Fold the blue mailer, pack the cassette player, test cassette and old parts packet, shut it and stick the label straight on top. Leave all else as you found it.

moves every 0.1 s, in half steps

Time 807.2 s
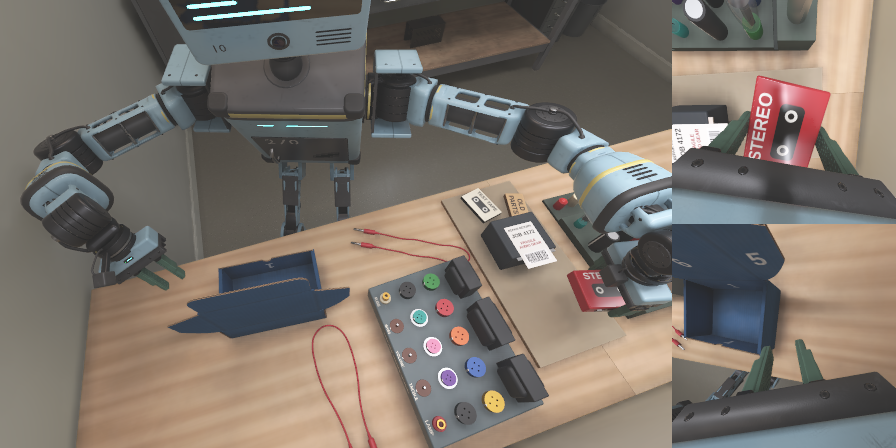C560 R406664313538591482418525449032e340636380 L635665308516599500502500400084e605624381

L408476520500518500500e521498540
L394492522500522500500
L390498522502522502500
L392500522502522502500
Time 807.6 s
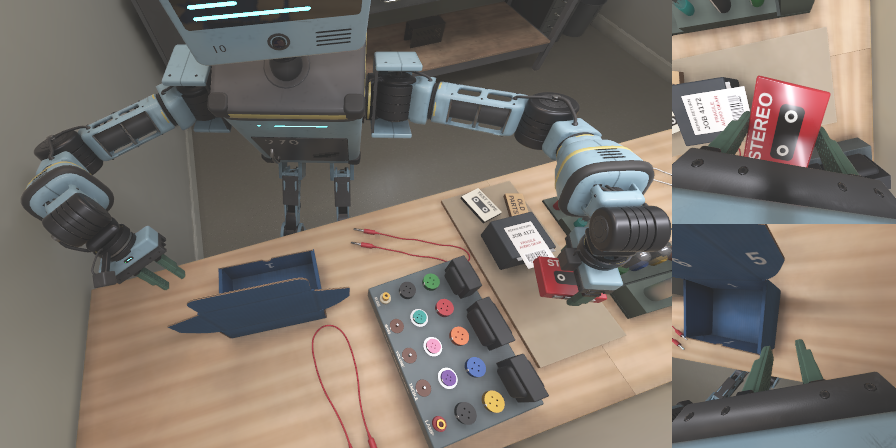C560 R406664313538591482418525449032e340636380 L616662312517599498489500401084e609624388

L392502522500522502500
L390502522500522502500
L390500522500524502500e498496496
L390500522500524502500e492488487
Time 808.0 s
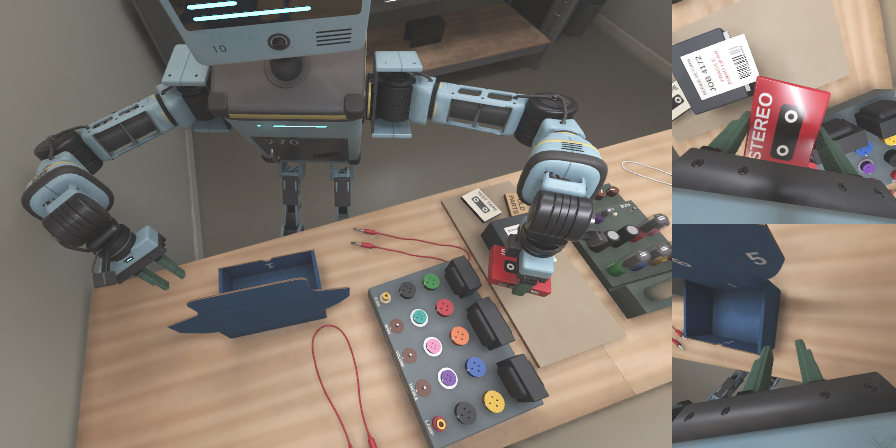C560 R406664313538591482418525449032e340636380 L590662317516599495470500405084e610625389

L390500522502522502500
L390500520502522502500
L390500520500524502500
L390502522500524500500
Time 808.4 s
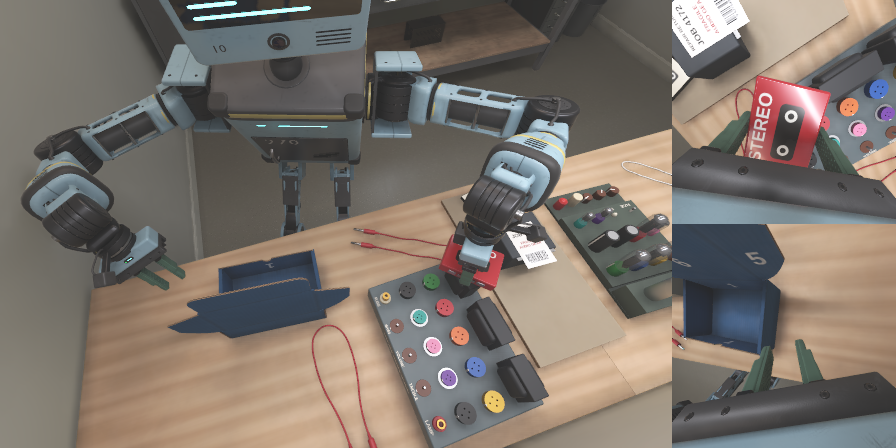C560 R406664313538591482418525449032e340636380 L566662322515599493453500412084e607622383

L390502522500522500500e470478456
L390500520500522502500
L390498522500522502500
L390498522500522502500
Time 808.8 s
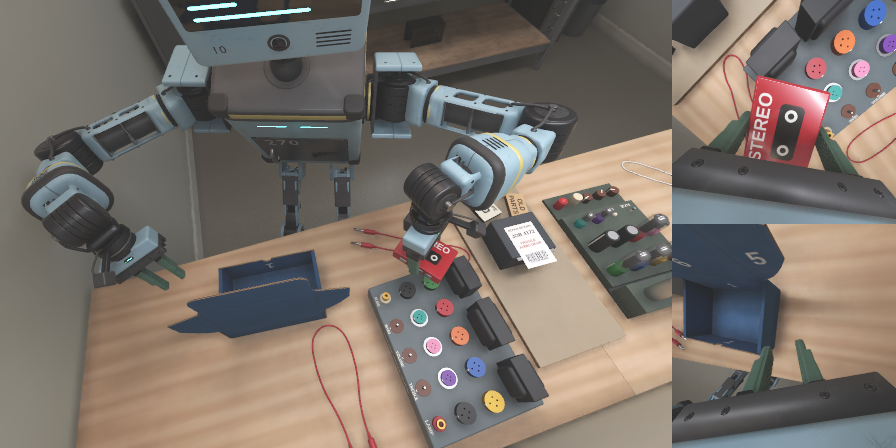C560 R406664313538591482418525449032e340636380 L542662327513599490439500421084e599618373

L392500520502522502500
L391500518502524500500e438478440
L391500514500524500500e428476441
L389498500498522502500e422484442
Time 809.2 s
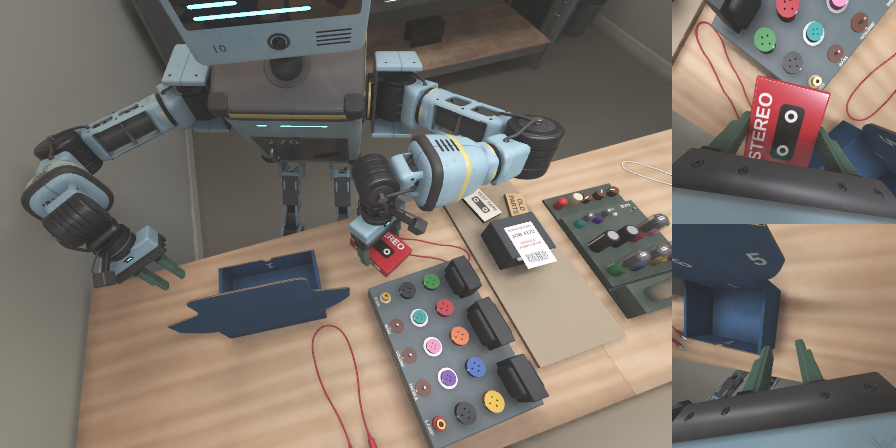C560 R406664313538591482418525449032e340636380 L521662331512599489427501431084e584614359

L391500486500522502500e410486443
L394498475500524500500
L395500469500524500500
L395498465500522500500
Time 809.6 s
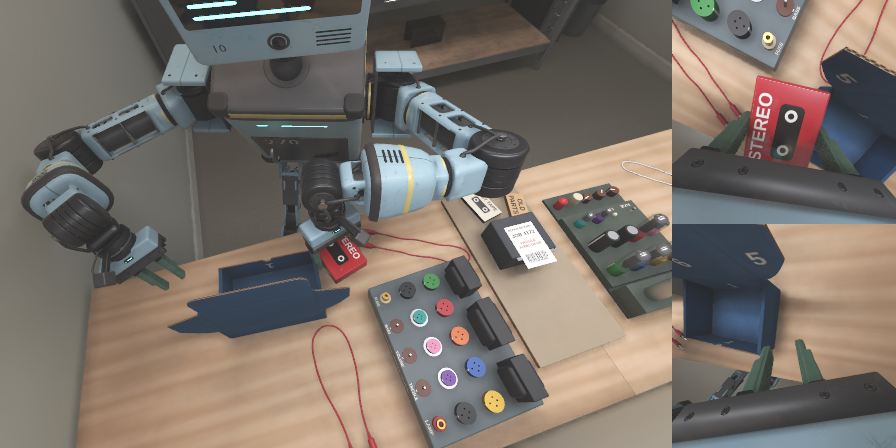C560 R406664313538591482418525449032e340636380 L494662326509599487415501447084e564612347

L395498465500522502500
L395498465498522502500
L395498465498522500500e401496485
L395500465498522500500e398496491
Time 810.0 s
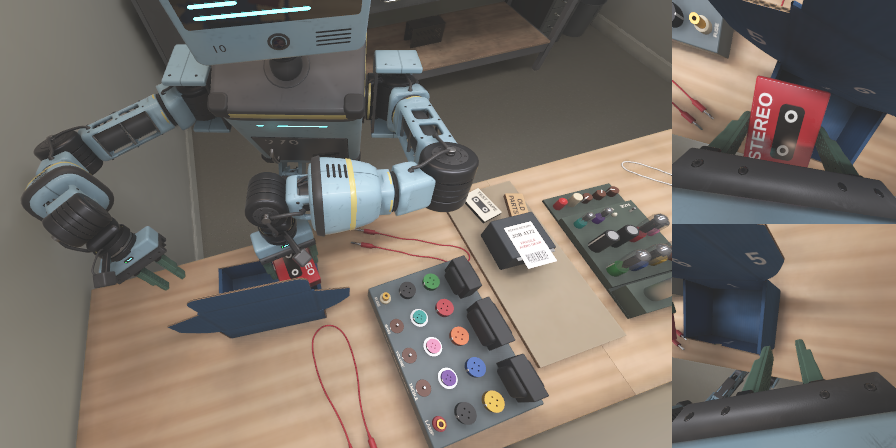C560 R406664313538591482418525449032e340636380 L470662319507599486408501462084e541612342

L397500467498522500500e399502497
L403504468500522500500
L418514472500518502500
L447542481498512502500
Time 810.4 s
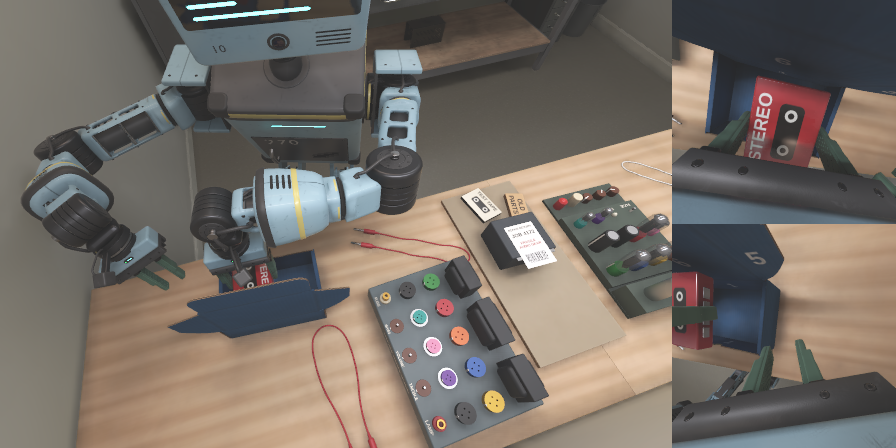C560 R406664313538591482418525449032e340636380 L449664312505599485403501477084e520615342

L476566489
L495550495498502500500
hold
hold
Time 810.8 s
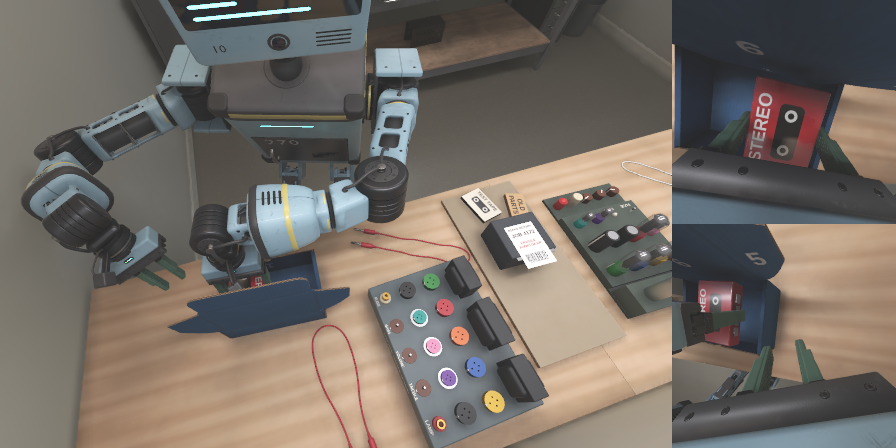C560 R406664313538591482418525449032e340636380 L446674311504599484402500480084e517620341

hold
L500534498502500502500e502512498
L497572494
L499590496
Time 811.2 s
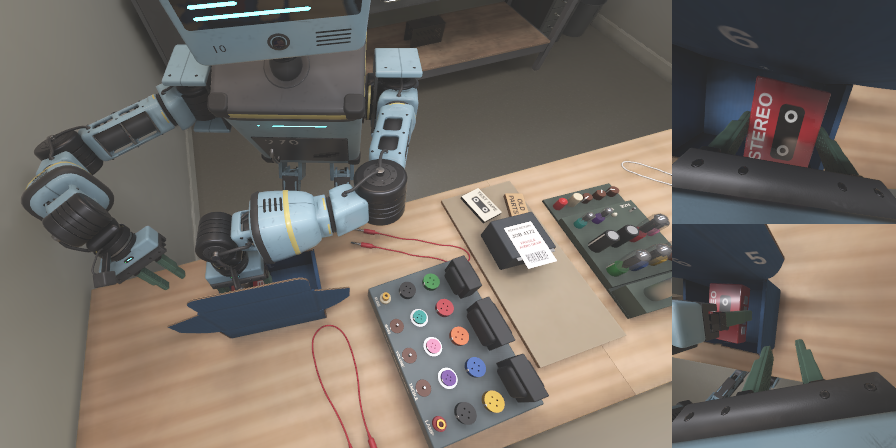C560 R406664313538591482418525449032e340636380 L445682310503599485402500480084e517624341

L500588498
L500572502
L500548502
L500522500
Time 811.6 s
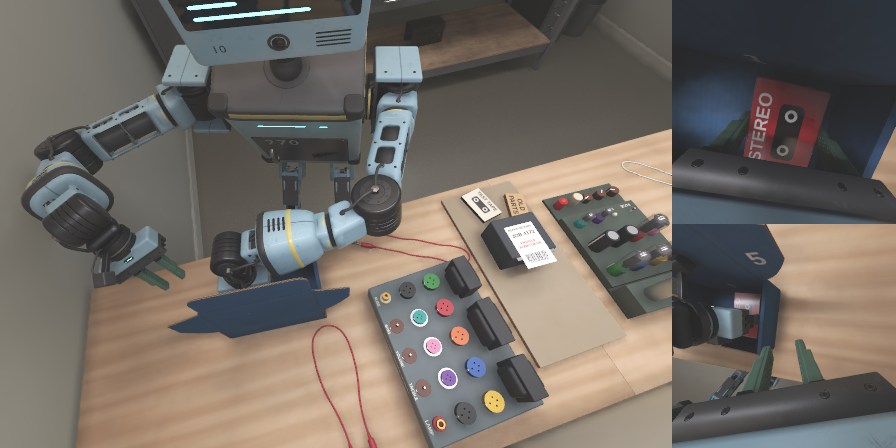C560 R406664313538591482418525449032e340636380 L445697310503599485402500480084e516633340

hold
hold
L500500500500500500510
hold
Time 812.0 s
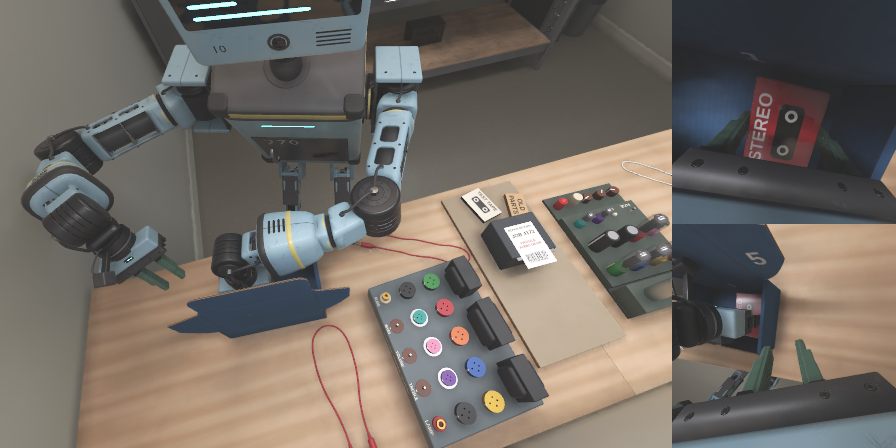C560 R406664313538591482418525449032e340636380 L445698310503599485402500479093e516634340

hold
hold
L500476500e500480500
L500430500e506456501
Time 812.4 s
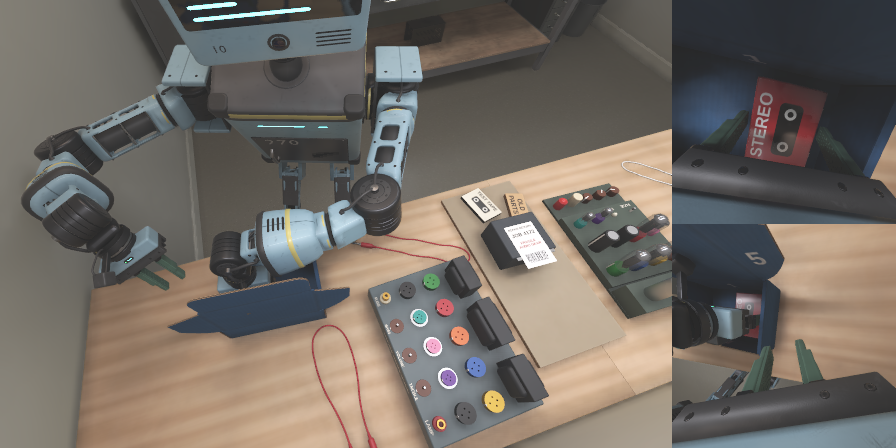C560 R406664313538591482418525449032e340636380 L445694310503599485402500479094e516632340

L504400501e506444501
L508396503e510446503
L526414511502498500495e531450502
L554444525500496500500e558466496
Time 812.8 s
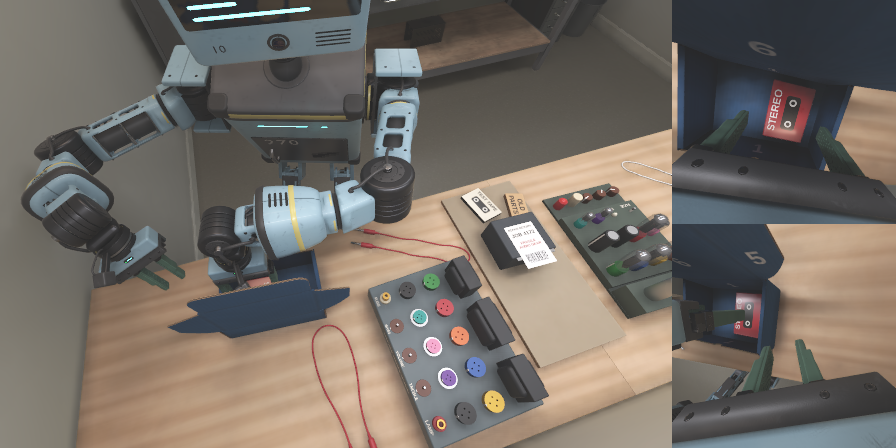C560 R406664313538591482418525449032e340636380 L449674312503599485402500479089e520620341

L577470536500496500500e582478495
L592488542500494500500e597484500
L599498546502494500500
L599500548502494500500
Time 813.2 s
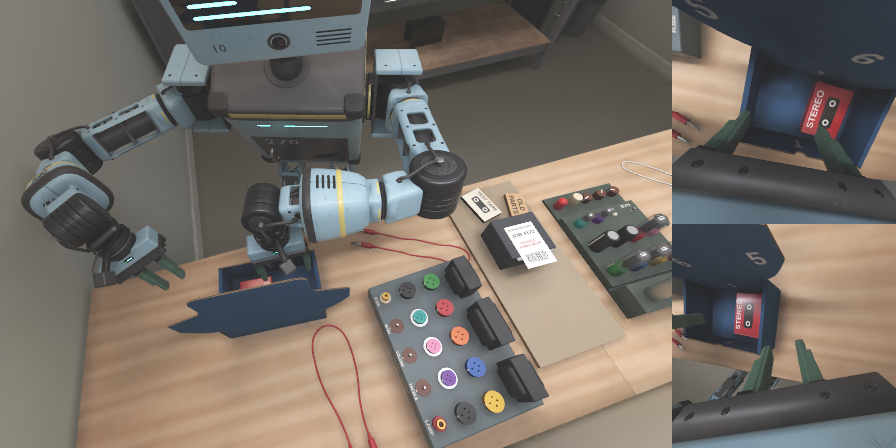C560 R406664313538591482418525449032e340636380 L470671322504599485403500475089e541617341

L599502548502494500500
L601502547502494500500
L601502547e599498531
L601502547500494498500e596498540
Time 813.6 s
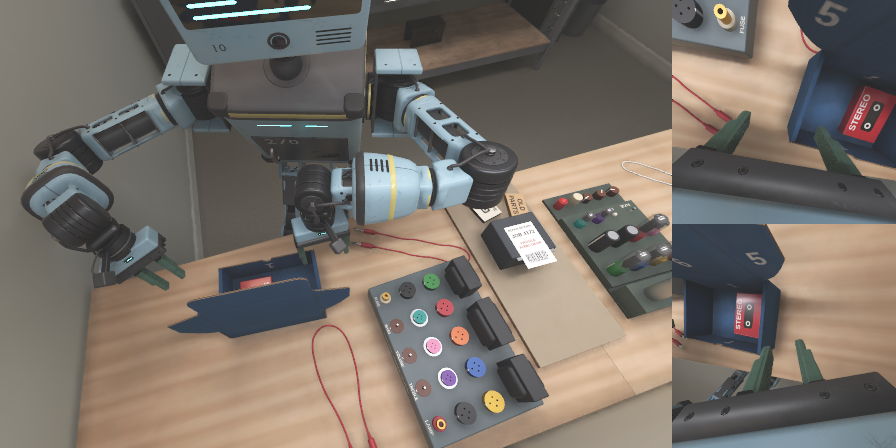C560 R406664313538591482418525449032e340636380 L492671332504599485404499471089e563617346

L601502547500494498500e599502548
L601502545502494500500e596506556
L604500539502494500500e600508568
L607502530502494500500
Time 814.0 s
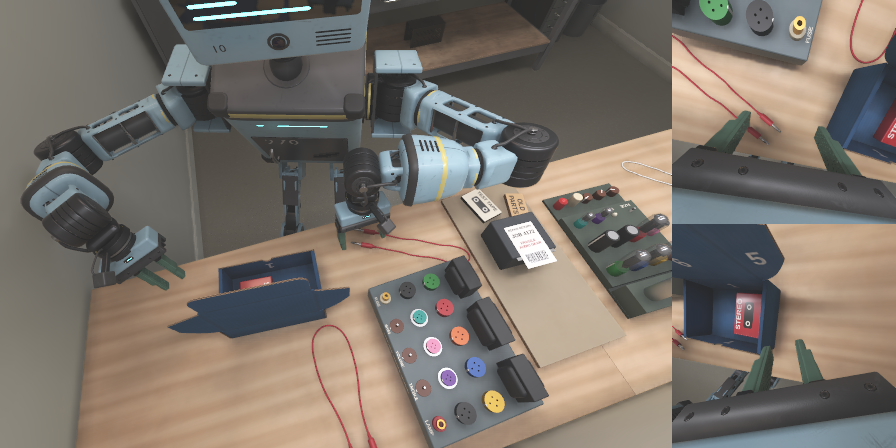C560 R406664313538591482418525449032e340636380 L514671341504599485406499467089e585618359

L606500525502494498500
L608500520502494498500
L608500520500494500500
L606500525500494500500
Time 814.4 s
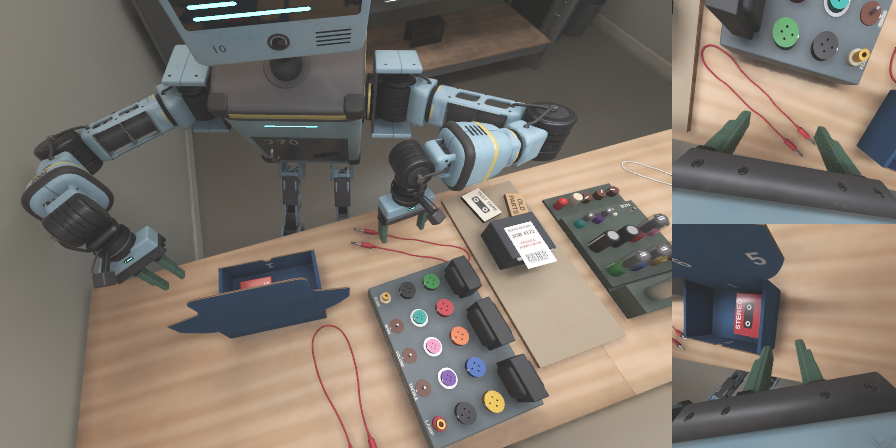C560 R406664313538591482418525449032e340636380 L538671346505599486407499463089e605623380

L607500528
L605500531502496498500
L603500535500494498500
L602500537500494498500
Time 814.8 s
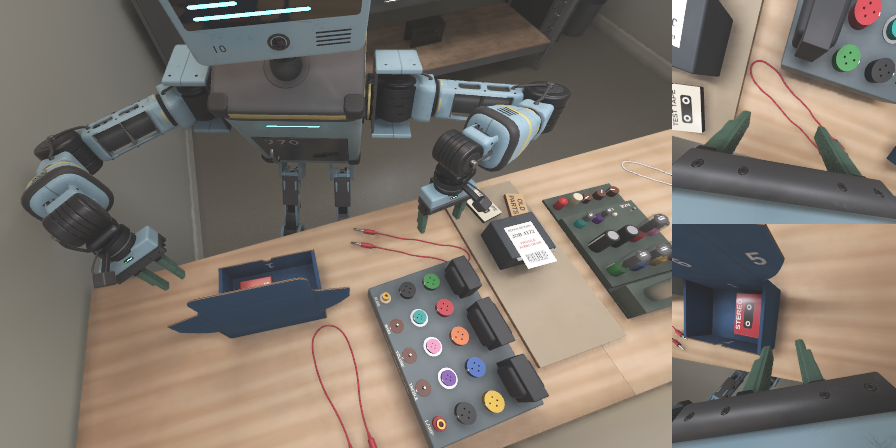C560 R406664313538591482418525449032e340636380 L561671354506599486409500460089e615630407

L600500541500494500500
Re500498500 L599500548e501538619
L594500556500496498500e488542612
L585500564500494498500
